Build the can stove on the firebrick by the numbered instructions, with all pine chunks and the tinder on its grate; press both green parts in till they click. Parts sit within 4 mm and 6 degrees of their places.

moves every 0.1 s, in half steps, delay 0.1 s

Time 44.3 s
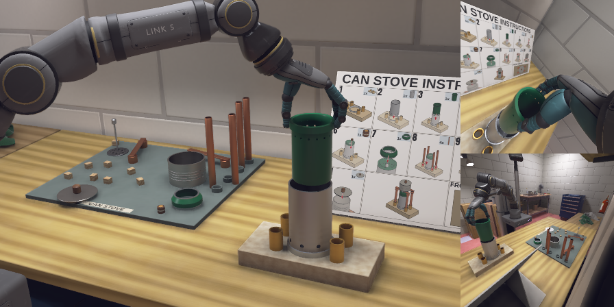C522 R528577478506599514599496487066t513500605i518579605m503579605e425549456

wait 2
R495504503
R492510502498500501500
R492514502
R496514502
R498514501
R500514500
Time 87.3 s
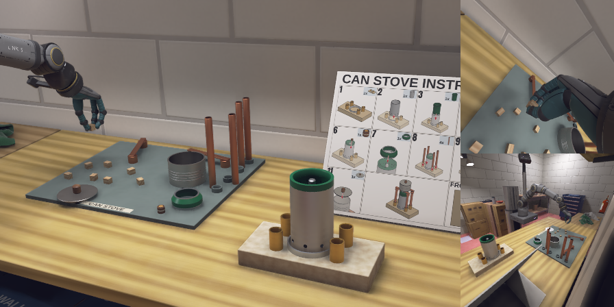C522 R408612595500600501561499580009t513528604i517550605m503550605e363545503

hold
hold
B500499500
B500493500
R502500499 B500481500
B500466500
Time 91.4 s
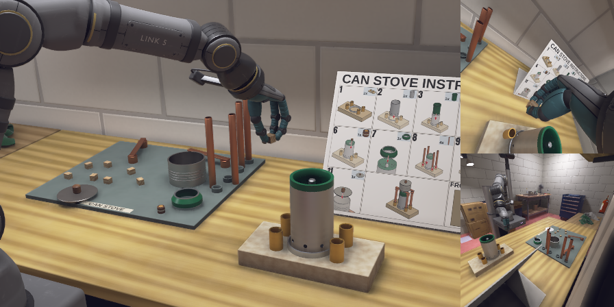C522 R514591499505600504578493563009t513528604i517549605m504550605e424529445

R588520406501510497500
R570530424501508497500
R544540452501506497500
R524542475
R509532491
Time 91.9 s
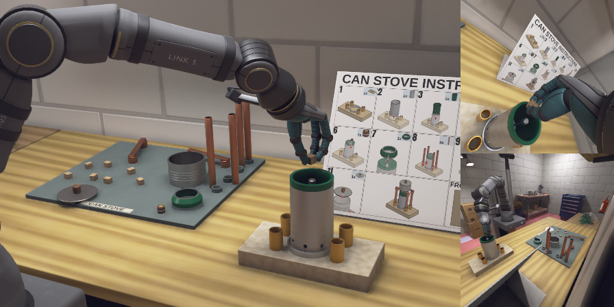C522 R529596483507600505581492558009t513528604i517549605m504550605e432533443

R502520499
hold
hold
hold
R500498500501500502500
hold
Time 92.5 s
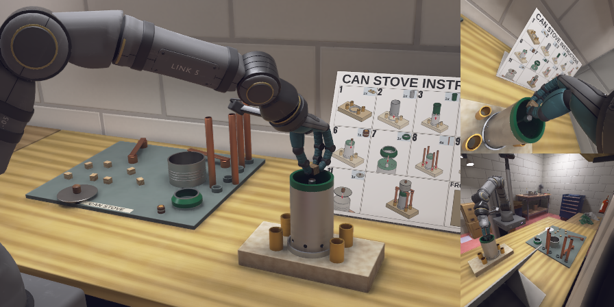C522 R529599483507600505581491558009t513528604i517549605m504550605e434534443

hold
R501500502500500500500
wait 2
R500500500
Rt501508498i500494498m500498499
R500498500t500503499i500498499m500499499
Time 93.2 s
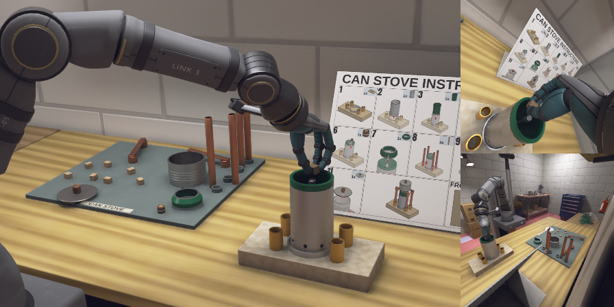C522 R529599483507600505581491558009t513528604i517549605m504550605e434534443

R500496500t500499500i500501500m500501500
R500494500t500499500i500502500m500501500
R500492500t500498500i500502500m500502500
R500480500t500498500i500502500m500503500
R495468504t500497500i500503500m500503500
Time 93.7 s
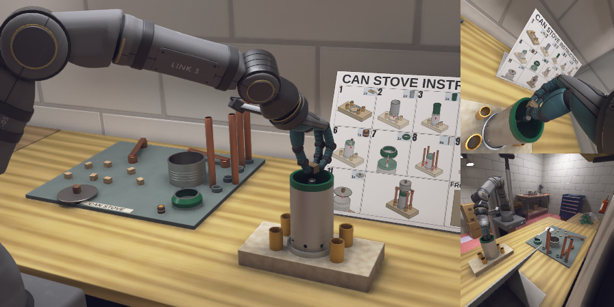C522 R529598483507600505581491558013t512526605i518552605m504552605e434534443

R470466526i500503500
R440474551498502501500i500503500m500502500
R412488576498504501500t500495500i500506500m500506500
R396502588499506503500
R390514593499506503500
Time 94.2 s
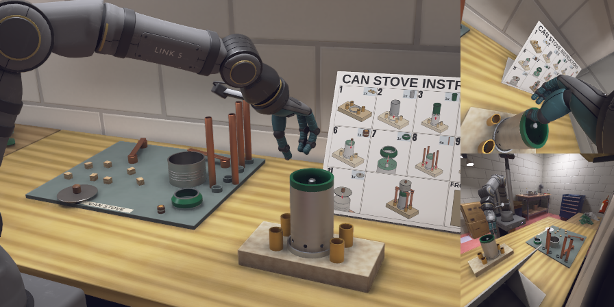C522 R521594490507600504582492557024t512521605i518558605m504558605e428531444

R387522597499506503500
R387526597499504503500
R390530598499504503500
R391532597499506503500
R392536599499506503500
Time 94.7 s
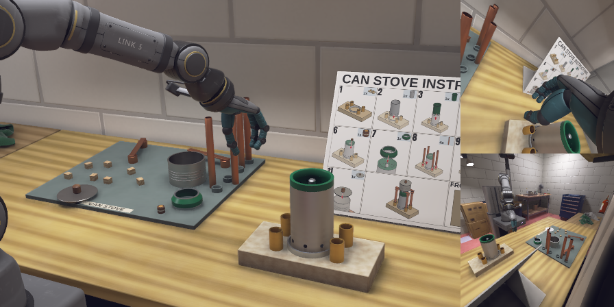C522 R499598508506600503584494554028t512519605i518560605m504560605e417528446

R393538601499506503500
R395540600499504503500
R396540601499504503500
R396540601499504503500
R396540601499506503500
